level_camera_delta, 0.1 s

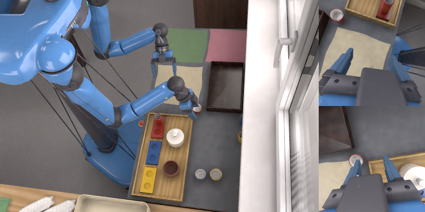R -33 1375 812, 29 95 -5, -16 0 -99, 58. L -171 1354 1027, -2 82 -58, -100 0 4, 94. Base. Camera 1479, -12 84 52, 99 14 0

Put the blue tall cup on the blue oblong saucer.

R542509497500500497501 L500500500 B500500500
